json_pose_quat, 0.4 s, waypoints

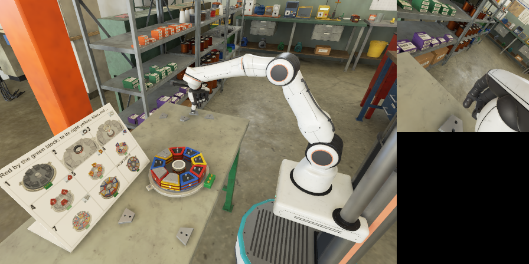R 723 -243 30, 1 -2 -100, 21 -98 3, 39, tips 22 25 167, 21 108 169, 9 62 105, -14 57 94, -30 55 85. Base. Camera 264 788 660, 32 -75 -58, -92 -39 0
{"arm": {"position": [0.723, -0.243, 0.030], "rotation": [0.013, 0.994, 0.104, 0.005], "gripper": 0.039, "thumb": [0.022, 0.025, 0.167], "index": [0.021, 0.108, 0.169], "middle": [0.009, 0.062, 0.105], "ring": [-0.014, 0.057, 0.094], "little": [-0.030, 0.055, 0.085]}, "base": [0.000, 0.000, 0.000]}

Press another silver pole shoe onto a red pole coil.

{"arm": {"position": [0.725, -0.244, 0.013], "rotation": [0.015, 0.994, 0.109, 0.001], "middle": [0.009, 0.061, 0.105]}}
